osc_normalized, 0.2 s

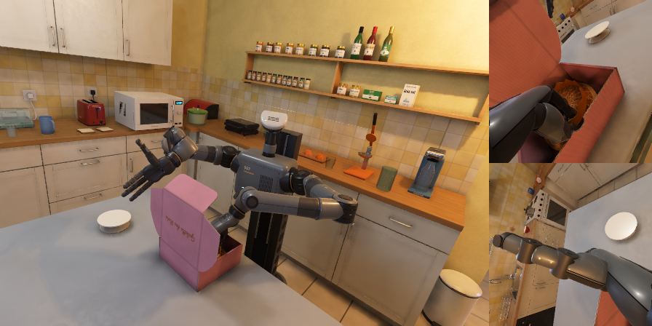R 707 -139 292, 89 44 -8, 29 -70 -65, 96, tips 122 4 51, 28 100 124, 6 153 101, -21 139 104. L 531 67 50, 0 1 -100, -86 51 1, 2, tips 17 -37 124, 24 -57 125, 6 -54 124, -13 -54 121. Base. Camera 1199 519 677, -82 -46 -34, -53 84 13

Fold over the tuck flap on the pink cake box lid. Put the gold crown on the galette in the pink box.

[0.000, 0.000, 0.000, 0.000, 0.000, 0.000, -1.00, 0.000, 0.000, 0.000, 0.000, 0.000, 0.000, 0.000, 0.000, 0.000, 0.000, 0.000, 0.000, 0.000, 0.000, 0.000, 0.000, 0.000, 0.000, 0.89, 0.000, 0.013, 0.003, 0.000, -0.014, 0.001, 0.000, -0.013, 0.001, 0.000, -0.013, 0.001, 0.000, 0.000, 0.000]
